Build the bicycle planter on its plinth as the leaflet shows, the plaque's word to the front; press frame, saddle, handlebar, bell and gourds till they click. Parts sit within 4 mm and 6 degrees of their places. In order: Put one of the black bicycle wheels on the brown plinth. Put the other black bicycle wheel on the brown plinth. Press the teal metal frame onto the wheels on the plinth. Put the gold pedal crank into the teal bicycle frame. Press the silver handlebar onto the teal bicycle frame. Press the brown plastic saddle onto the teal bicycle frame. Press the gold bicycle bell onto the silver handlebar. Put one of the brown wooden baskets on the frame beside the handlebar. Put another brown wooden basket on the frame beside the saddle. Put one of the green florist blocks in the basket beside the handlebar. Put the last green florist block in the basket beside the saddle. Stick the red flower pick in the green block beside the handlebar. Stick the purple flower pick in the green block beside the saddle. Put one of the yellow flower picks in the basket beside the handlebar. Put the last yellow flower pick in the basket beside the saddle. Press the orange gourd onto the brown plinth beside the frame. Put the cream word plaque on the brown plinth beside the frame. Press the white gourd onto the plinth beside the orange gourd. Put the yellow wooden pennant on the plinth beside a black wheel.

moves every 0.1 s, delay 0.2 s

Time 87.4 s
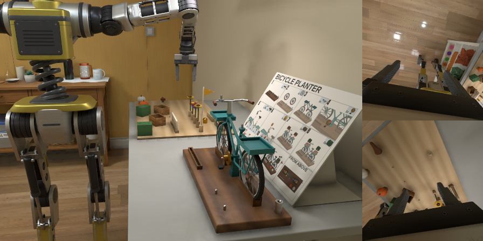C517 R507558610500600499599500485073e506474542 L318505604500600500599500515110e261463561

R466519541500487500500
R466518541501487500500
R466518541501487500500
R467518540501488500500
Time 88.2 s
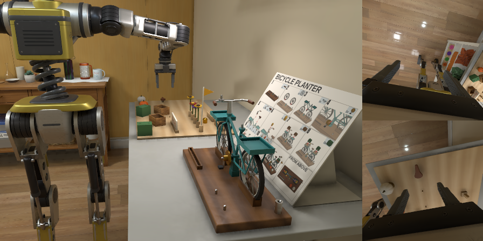C517 R481573642500600499598500520073e500502575 L318505604500600500599500515110e261463561

hold
hold
hold
hold
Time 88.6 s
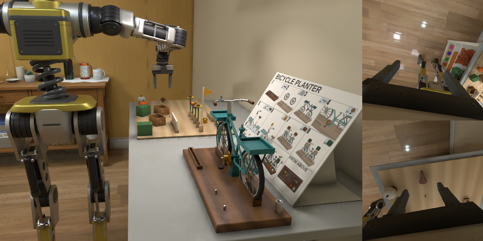C517 R478575647500600500597500524073e497505579 L318505604500600500599500515110e261463561

R501513500500504500480e498502503
R501527500500508500500e496506504
R500535501500507500500
R500534500
R500527500
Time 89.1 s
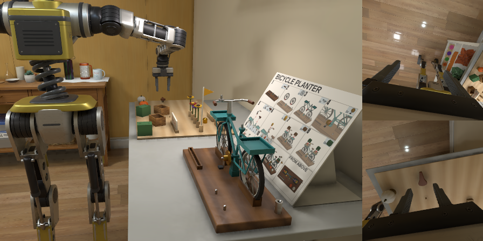C517 R478580647500600500598500519053e496506580 L318505604500600500599500515110e261463561

R500518500
R500509500
hold
hold
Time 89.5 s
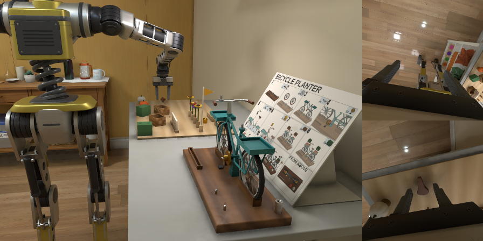C517 R478591647500600500599500516053e494511582 L318505604500600500599500515110e261463561

R500500500500500500460
R500500500500500500460
R500500500500500500460
R500500500500500500490
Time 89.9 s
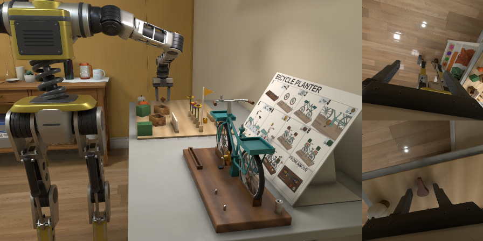C517 R478593647500600500599500516047e494511582 L318505604500600500599500515110e261463561

R500499500500500500490
R500492500500500500490
R500484500
R500475500
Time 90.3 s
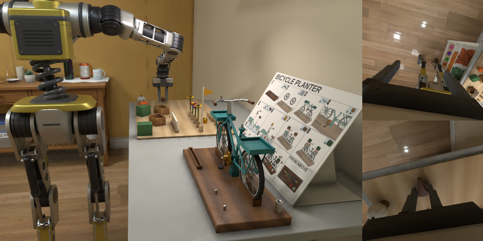C517 R478592647500600500599500516028e494511582 L318505604500600500599500515110e261463561

R501467500
R500459501
R500455500
R500453500
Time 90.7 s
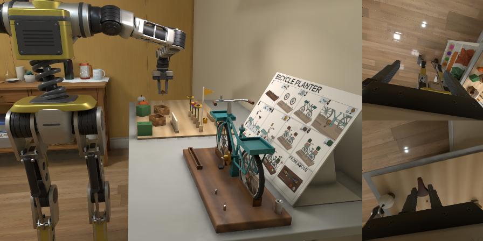C517 R478580647500600500599500516028e496507580 L318505604500600500599500515110e261463561

R500453500
R500454500
R500456500
R501461500
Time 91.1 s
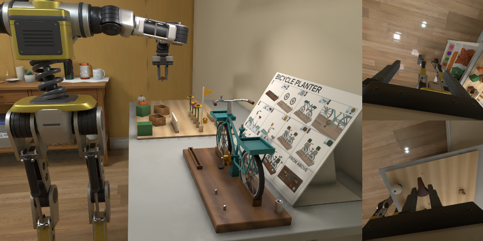C517 R478560647500600500599500516028e498501578 L318505604500600500599500515110e261463561

R500469500
R500483500
hold
hold
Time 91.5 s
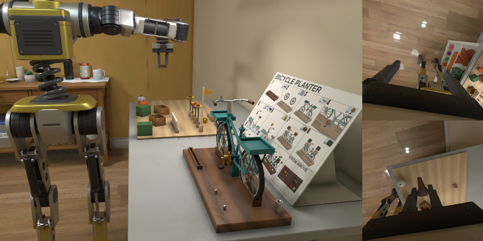C517 R478546647500600500599500516028e499498578 L318505604500600500599500515110e261463561

hold
R500500500 B500500499
B500500495
B500500487
B500500477
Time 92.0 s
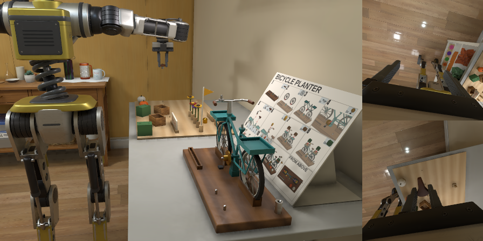C517 R478545647500600500599500516028e499497578 L318505604500600500599500515110e262463561

B500500467
R501500499 L501500500 B500500458
R501500499500501500500 B500500450
B500500442
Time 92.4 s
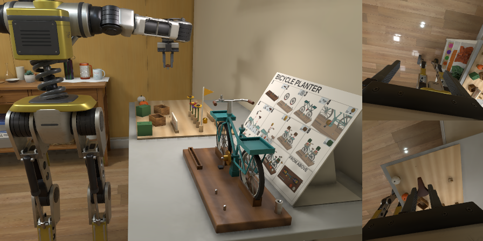C517 R485545641500600500600500510028e502497571 L323505607500600500600500509110e264463568

B500500436
R501500499 L501500501 B500500430
B500500425
B500500421
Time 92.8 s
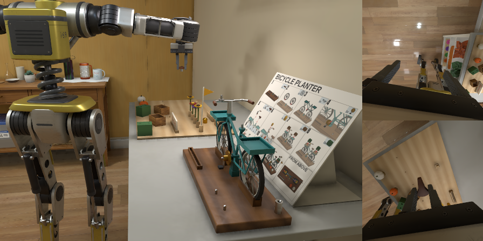C517 R506545618500600500599500490028e508497550 L340505617500600500599500490110e273463587

B500500419
B500500418
B500500417
B500500418
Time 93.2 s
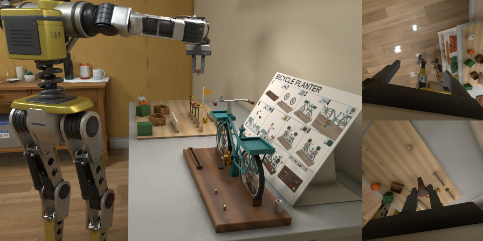C517 R525545586500600500594500467028e511497519 L364505624500600500594500467110e291463610

B500500420
B500500424
R500500500 B500500428
B500500434
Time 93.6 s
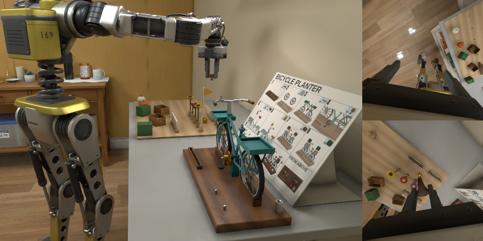C517 R535545549500600500584500445028e506497488 L388505625500600500584500445110e314463629

B500500440
L499500500 B500500447
R500500501 B500500455
B500500464
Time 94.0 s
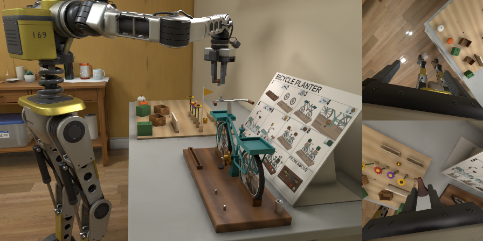C517 R537545519500600500572500430028e496497463 L407505621500600500572500430110e337463640

B500500474
R500500501 B500500483
R500500502 L499500501
hold
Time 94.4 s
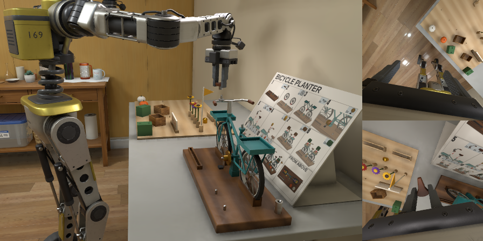C517 R536545504500600500564500423028e489497451 L417505618500600500564500424110e350463644

hold
hold
hold
R501497485500495500500
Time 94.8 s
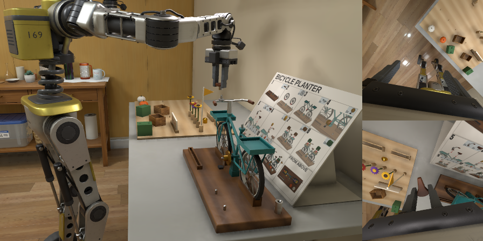C517 R536545503500600500564500423028e488497450 L417505618500600500564500423110e351463644

R502494470500489500500
R502492457500485500500
R502491451500483500500
R503489449500482500500
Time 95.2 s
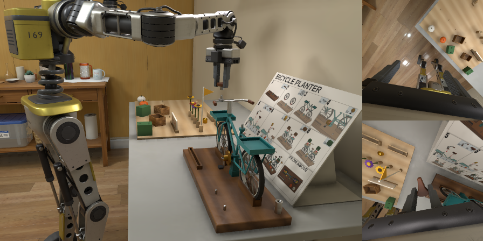C517 R536544497500600500570500428028e486496446 L417505618500600500564500423110e351463645

R503489448499482500500
R503490448499482500500
R503490448499482500500
R503490448500481500500
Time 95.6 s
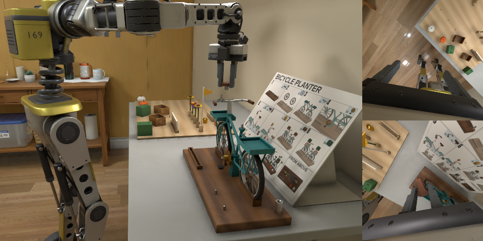C517 R537539473500600500587500451028e477489436 L417505618500600500564500423110e351463644

R503491448500481500500
R503493447499481500500
R503497448499482500500
R503507449500482500500
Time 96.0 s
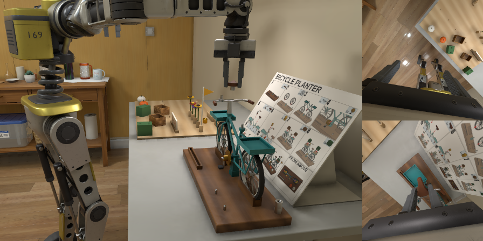C517 R538535451500600500597500477028e470483430 L417505618500600500564500423110e351463645

R503516451500482500500
R503521454499483500500
R502522459499485500500
R501520470499489500500
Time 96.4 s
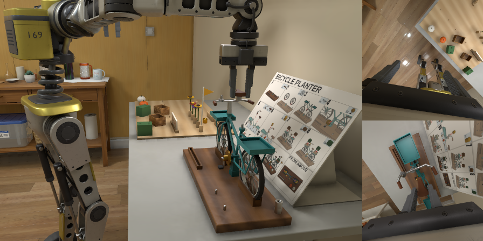C517 R539538432500600501600500500028e467480428 L417505618500600500564500423110e351463645

R501516480499493500500
R501509490500496500500
hold
R500500500
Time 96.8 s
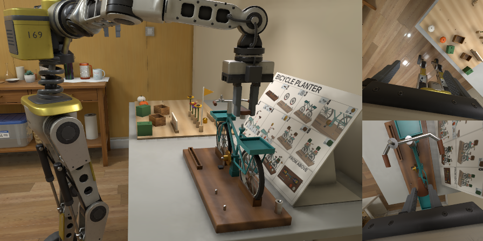C517 R539547417500600499599500517028e468482429 L417505618500600500564500423110e351463644

hold
R500501500
R500503501
R500505501
R500506501
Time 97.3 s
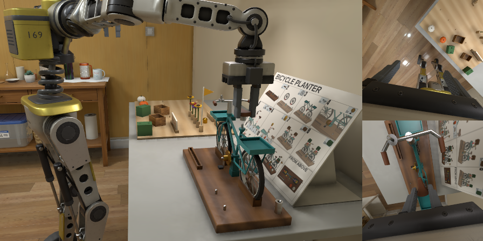C517 R539547417500600500598500518028e469482429 L417505618500600500564500423110e351463645

R500506500
R500505500
R500505500
R500506500
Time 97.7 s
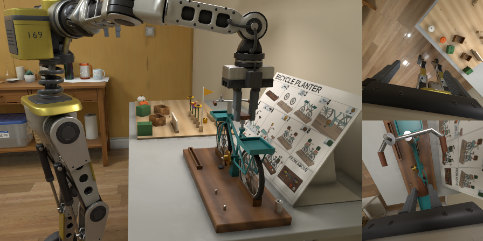C517 R539549417500600500598500518028e469483429 L417505618500600500564500423110e351463645

R500507500
R500506500
R500505500
R500504500
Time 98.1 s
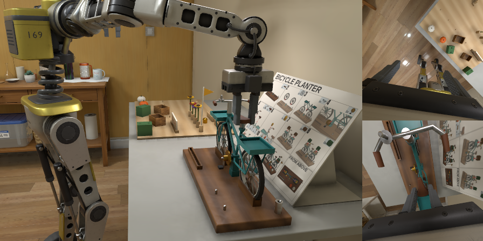C517 R539552417500600500598500517028e469483429 L417505618500600500564500423110e351463645

R500504500
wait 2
R500503500500500500525
R500501500
R500494500
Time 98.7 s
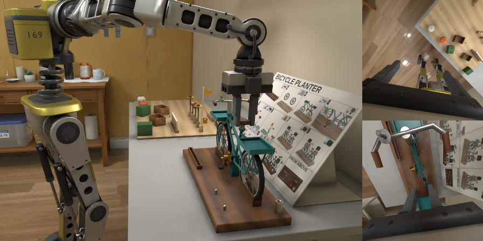C517 R539552417500600500598499517028e470483429 L417505618500600500564500423110e351463645

R500485500
R500477500
R500472500
R500471499
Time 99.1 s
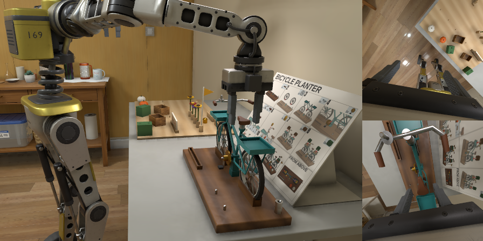C517 R539550417500600500598499517053e469483429 L417505618500600500564500423110e351463645

R500475499
R500485500
hold
hold
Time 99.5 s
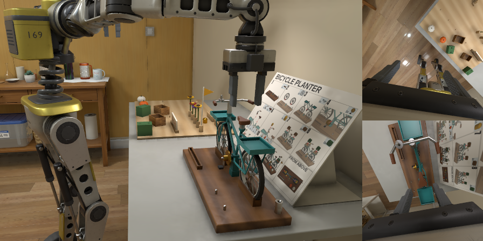C517 R539538417501600500598499517053e468481428 L417505618500600500564500423110e351463645

hold
hold
hold
R501501500
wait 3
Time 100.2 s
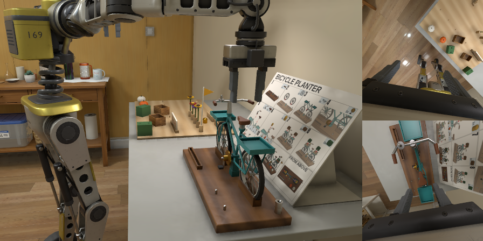C517 R539537417500600500598500517053e468481428 L417505618500600500564500423110e351463645

R498497518500504500513
R496494537500509500500e492498495
R495491549500511500500
R495491554500512500500
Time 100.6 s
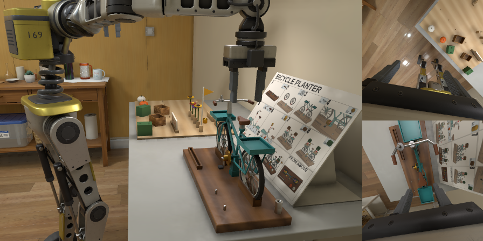C517 R539537420500600500599500515064e468481428 L417505618500600500564500423110e351463645

R495496556500513500500
R495500557500513500500
R495504557500513500500
R495506556501513500500
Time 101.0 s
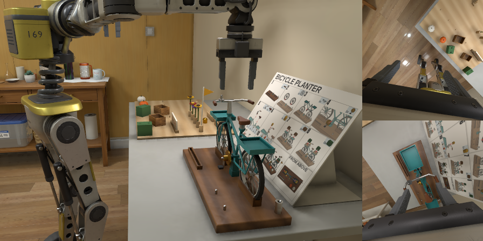C517 R538534442501600500600499498066e467481427 L417505618500600500564500423110e351462645

R495507556501513500500
R495508556501513501500
R495508557501513501500
R495508557500513500500
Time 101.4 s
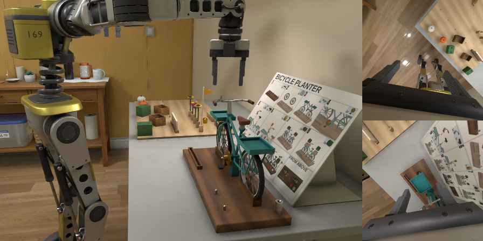C517 R536536463501600499598499481066e473485432 L417505618500600500564500423110e351462645

R495507557500513500500
R495508556501513500500
R495508556501512500500
R495507556500512500500
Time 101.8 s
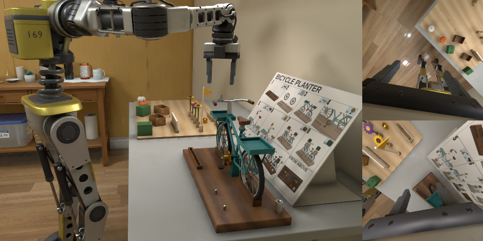C517 R534539491500600499592500461066e482492441 L417505618500600500564500423110e351462645

R494508556500513500500
R495511555501513500500
R495519551501512500500
R496528547500511500500
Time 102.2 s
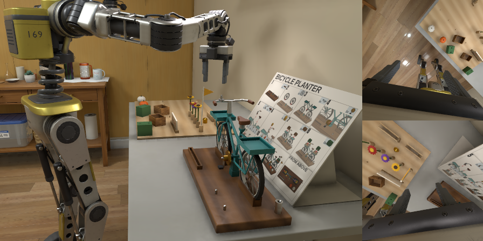C517 R532543515500600499583500444066e491500457 L417505618500600500564500423110e351462645

R496535544500510500500e506515536
R496538543500509499500
R496539541501509499500
R496539539501509500500
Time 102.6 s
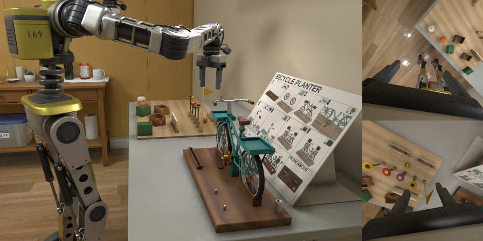C517 R531554535499600499573500431066e496507474 L417505618500600500564500423110e351463645

R497539529501507500500
R498536519500504500500
R500523508
hold
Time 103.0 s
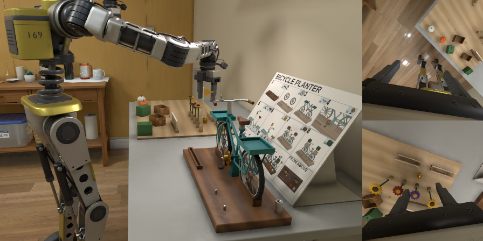C517 R529570551500600500563500423066e495514488 L417505618500600500564500423110e351463644

R500500500501500499500
hold
hold
hold
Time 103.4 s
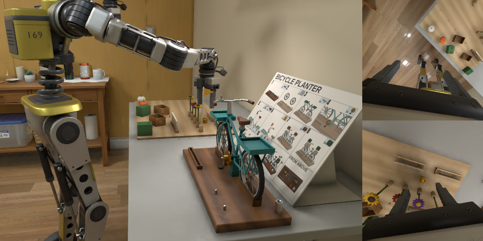C517 R529576554500600500562500422066e494517491 L417505618500600500564500423110e351463645

hold
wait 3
R501513499500500500480
R501527499
R500535500
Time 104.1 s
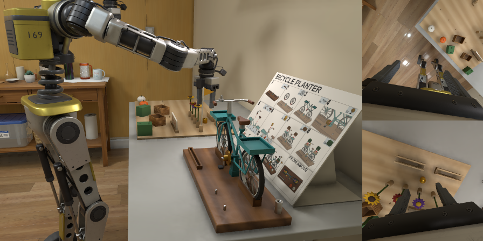C517 R529576554500600500562500422063e494517491 L417505618500600500564500423110e351463645

R500533501
R500527500
R500518500
R500509500
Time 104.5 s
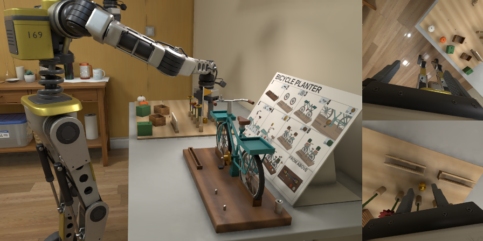C517 R530590553500600500562500422046e492522493 L417505618500600500564500423110e351463645

R500503500
hold
R500500500500500500460
R500500500500500500460
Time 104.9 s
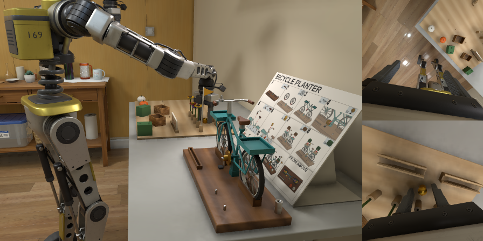C517 R529594553500600500562500422046e491524495 L417505618500600500564500423110e351463645

R500500500500500500469
hold
R500498500
R500490500
R500479500
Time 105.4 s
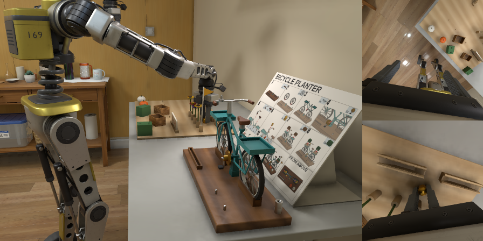C517 R529594553500600500562500422021e491524495 L417505618500600500564500423110e351463645

R500467500e508485493
R500458500
R500457500
R500463500
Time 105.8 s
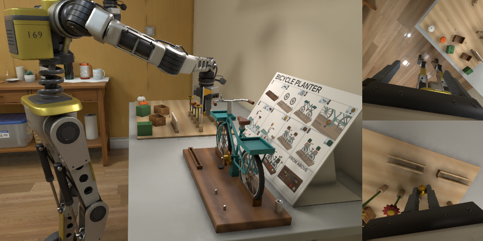C517 R530583553500600500562500422021e492520492 L417505618500600500564500423110e351463645

R500479500
R500493500
R500500500
hold
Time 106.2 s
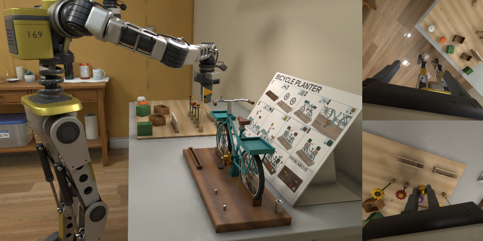C517 R529571553500600500562500422021e495515490 L417505618500600500564500423110e351463645

R500498499
R500487490
R500474480
R501463471
R501457466
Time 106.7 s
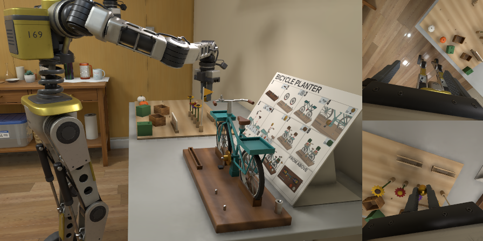C517 R529569552500600500562500422021e495514488 L417505618500600500564500423110e351463645

R500457462
R500461459
R500471453
R501481447
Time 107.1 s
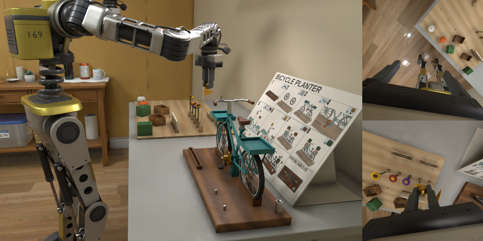C517 R529552538501600500562500422021e496508475 L417505618500600500564500423110e351463645

R501488443499500501500
R500491443
R500492443
R501492443
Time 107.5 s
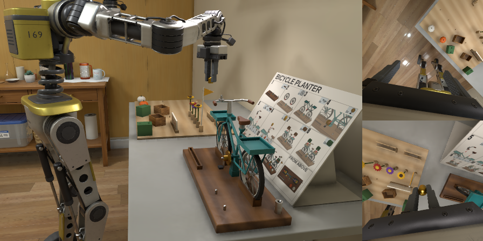C517 R529542513500600500562500422021e491501457 L417505618500600500564500423110e351463645

R501492443
R500492443
R500492443
R501492443499499501500e473477476
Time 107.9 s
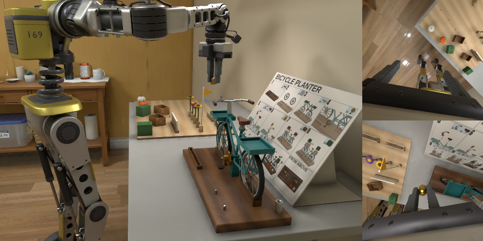C517 R529538489500600500562500422021e481492439 L417505618500600500564500423110e351463645

R501492443e474480481
R501492443e474483483
R500493445
R501494449
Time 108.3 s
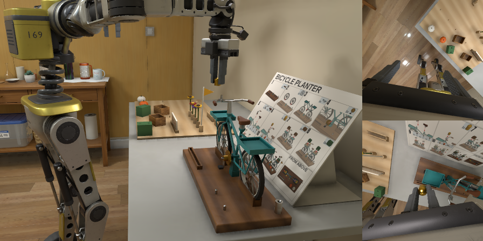C517 R529535465499600500563500423021e469481429 L417505618500600500564500423110e351463645

R500501460
R500506472
R500506485
hold
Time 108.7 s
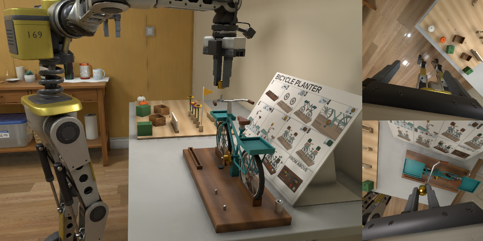C517 R529533447499600500563501422021e461476425 L417505618500600500564500423110e351463645

hold
hold
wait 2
R500502501
R500505501499500501500
